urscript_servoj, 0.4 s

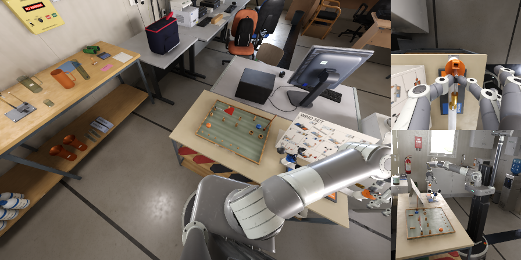R joints 49 77 -56 42 22 94 85, 333 -695 187, -8 0 -100, -96 28 8, 5, tips 0 -15 175, 30 94 176, 0 13 178, -30 95 176. Torso joints 870. Base. Camera 7 174 925, 52 14 -85, 25 -97 0
servoj([0.8600, 1.3470, -0.9785, 0.7404, 0.3925, 1.6451, 1.4823])
rq_move(247)
set_thumb([0.000, -0.015, 0.175])
set_index([0.030, 0.094, 0.176])
set_middle([0.000, 0.013, 0.178])
set_ring([-0.030, 0.095, 0.176])
set_torso([0.870])
set_base([0.000, 0.000, 0.0000])

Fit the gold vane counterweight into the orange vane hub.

servoj([0.8605, 1.3477, -0.9779, 0.7405, 0.3931, 1.6443, 1.4820])
rq_move(223)
set_thumb([0.000, -0.024, 0.175])
set_index([0.030, 0.105, 0.171])
set_middle([0.000, 0.022, 0.177])
set_ring([-0.030, 0.106, 0.170])
set_base([0.000, 0.000, -0.0001])
